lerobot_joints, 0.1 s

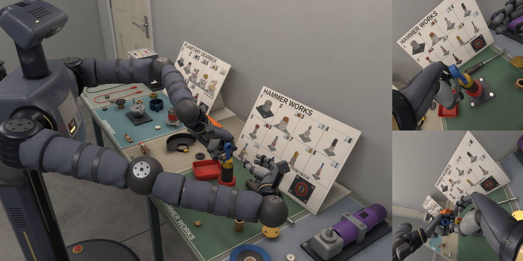R joints 79 18 -55 6 136 -96 5, 672 -173 232, -51 86 -2, 82 48 -30, 37, tips 15 21 124, 24 73 125, 6 73 125, -10 40 66, -21 39 59. L joints 90 6 -92 83 52 -91 107, 602 -45 145, 6 -12 -99, -89 -46 0, 0, tips 19 -36 106, 20 -55 108, 6 -45 63, -10 -43 56, -22 -42 51. Torso joints 672. Base. Camera 508 -972 836, 1 85 -53, 100 -2 -2
{"right_j1.pos": 79.0, "right_j2.pos": 17.8, "right_j3.pos": -55.4, "right_j4.pos": 6.5, "right_j5.pos": 135.8, "right_j6.pos": -95.8, "right_j7.pos": 5.1, "right_grip.pos": 38, "right_thumb_x.pos": 14.7, "right_thumb_y.pos": 20.7, "right_thumb_z.pos": 124.4, "right_index_x.pos": 24.2, "right_index_y.pos": 72.7, "right_index_z.pos": 124.9, "right_middle_x.pos": 6.1, "right_middle_y.pos": 72.5, "right_middle_z.pos": 125.0, "right_ring_x.pos": -10.0, "right_ring_y.pos": 40.0, "right_ring_z.pos": 66.1, "right_little_x.pos": -21.3, "right_little_y.pos": 39.3, "right_little_z.pos": 59.1, "left_j1.pos": 89.5, "left_j2.pos": 6.1, "left_j3.pos": -92.2, "left_j4.pos": 83.0, "left_j5.pos": 52.1, "left_j6.pos": -90.8, "left_j7.pos": 107.1, "left_grip.pos": 0, "left_thumb_x.pos": 18.9, "left_thumb_y.pos": -35.7, "left_thumb_z.pos": 106.1, "left_index_x.pos": 19.7, "left_index_y.pos": -55.0, "left_index_z.pos": 108.2, "left_middle_x.pos": 6.4, "left_middle_y.pos": -44.7, "left_middle_z.pos": 62.8, "left_ring_x.pos": -10.1, "left_ring_y.pos": -43.1, "left_ring_z.pos": 55.6, "left_little_x.pos": -22.1, "left_little_y.pos": -42.3, "left_little_z.pos": 50.8, "t1.pos": 671.5, "forward.pos": 0.0, "left.pos": 0.0, "turn_left.pos": 0.0}

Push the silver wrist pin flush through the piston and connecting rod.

{"right_j1.pos": 79.4, "right_j2.pos": 17.2, "right_j3.pos": -55.5, "right_j4.pos": 5.1, "right_j5.pos": 135.7, "right_j6.pos": -96.2, "right_j7.pos": 4.6, "right_grip.pos": 39, "right_thumb_x.pos": 14.9, "right_thumb_y.pos": 20.2, "right_thumb_z.pos": 124.4, "right_index_x.pos": 24.1, "right_index_y.pos": 73.2, "right_index_z.pos": 124.9, "right_middle_x.pos": 6.0, "right_middle_y.pos": 72.4, "right_middle_z.pos": 125.0, "right_ring_x.pos": -10.1, "right_ring_y.pos": 40.1, "right_ring_z.pos": 65.2, "right_little_x.pos": -21.1, "right_little_y.pos": 39.3, "right_little_z.pos": 59.1, "left_j1.pos": 89.5, "left_j2.pos": 6.1, "left_j3.pos": -92.3, "left_j4.pos": 83.1, "left_j5.pos": 52.1, "left_j6.pos": -90.8, "left_j7.pos": 107.1, "left_grip.pos": 5, "left_thumb_x.pos": 19.4, "left_thumb_y.pos": -31.7, "left_thumb_z.pos": 105.6, "left_index_x.pos": 19.1, "left_index_y.pos": -60.6, "left_index_z.pos": 107.2, "left_middle_x.pos": 6.4, "left_middle_y.pos": -44.2, "left_middle_z.pos": 64.2, "left_ring_x.pos": -10.2, "left_ring_y.pos": -42.8, "left_ring_z.pos": 56.5, "left_little_x.pos": -21.5, "left_little_y.pos": -41.8, "left_little_z.pos": 51.1, "t1.pos": 671.5, "forward.pos": 0.1, "left.pos": 0.0, "turn_left.pos": 0.0}
